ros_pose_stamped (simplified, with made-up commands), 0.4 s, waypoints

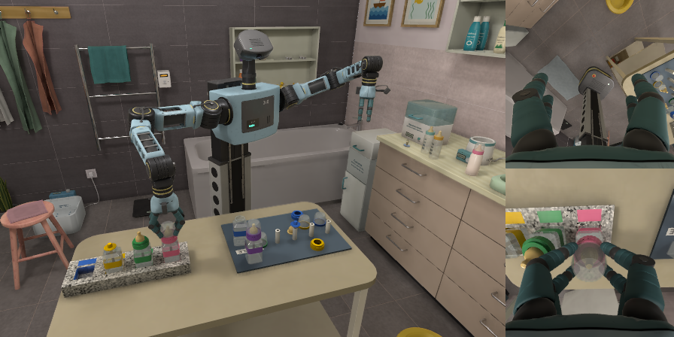R 336 -592 149, 0 0 -100, 45 89 0, 29, tips 19 -23 130, 19 22 130, -19 22 130, -19 -23 130. L 428 364 369, 0 0 -100, 52 -86 0, 112, tips 19 66 131, 19 -66 131, -19 -66 131, -19 66 131. Base. Camera 1149 -941 757, -68 60 -42, 66 75 0
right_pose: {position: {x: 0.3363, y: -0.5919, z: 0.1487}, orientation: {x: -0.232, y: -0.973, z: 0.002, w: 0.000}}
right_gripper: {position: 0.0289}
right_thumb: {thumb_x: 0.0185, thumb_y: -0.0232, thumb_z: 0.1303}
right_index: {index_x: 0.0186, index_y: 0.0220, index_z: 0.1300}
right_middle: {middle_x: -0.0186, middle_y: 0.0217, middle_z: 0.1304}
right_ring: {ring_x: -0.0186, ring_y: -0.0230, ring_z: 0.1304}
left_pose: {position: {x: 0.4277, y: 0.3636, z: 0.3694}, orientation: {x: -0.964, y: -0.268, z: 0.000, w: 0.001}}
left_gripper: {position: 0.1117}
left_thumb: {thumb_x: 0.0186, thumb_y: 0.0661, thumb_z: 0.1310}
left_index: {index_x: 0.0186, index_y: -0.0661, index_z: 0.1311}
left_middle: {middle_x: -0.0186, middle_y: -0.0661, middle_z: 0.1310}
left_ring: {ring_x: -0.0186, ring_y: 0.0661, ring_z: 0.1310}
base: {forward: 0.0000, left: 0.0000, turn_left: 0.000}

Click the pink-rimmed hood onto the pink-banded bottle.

right_pose: {position: {x: 0.3356, y: -0.5915, z: 0.1448}, orientation: {x: -0.232, y: -0.973, z: 0.003, w: 0.000}}
right_gripper: {position: 0.0151}
right_thumb: {thumb_x: 0.0185, thumb_y: -0.0221, thumb_z: 0.1303}
right_index: {index_x: 0.0186, index_y: 0.0200, index_z: 0.1300}
right_middle: {middle_x: -0.0186, middle_y: 0.0197, middle_z: 0.1304}
right_ring: {ring_x: -0.0186, ring_y: -0.0210, ring_z: 0.1303}
left_pose: {position: {x: 0.4278, y: 0.3637, z: 0.3691}, orientation: {x: -0.964, y: -0.268, z: 0.000, w: 0.000}}
